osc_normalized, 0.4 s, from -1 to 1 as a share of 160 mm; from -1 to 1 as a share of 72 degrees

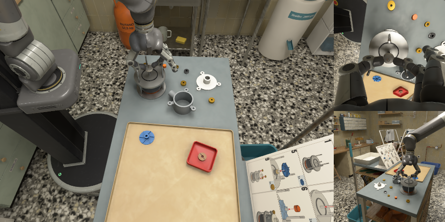R 475 -33 989, -1 0 -100, 99 11 -1, 21, tips 0 -25 158, 30 95 176, 0 19 160, -30 95 176. Camera 476 -603 1563, 6 53 -85, 99 -14 -2

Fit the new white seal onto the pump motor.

[0.001, 0.000, -0.172, 0.000, 0.000, 0.000, 0.92, 0.000, 0.000, 0.000, 0.000, 0.000, 0.000, 0.000, 0.000, 0.000, 0.000, 0.000, 0.000]
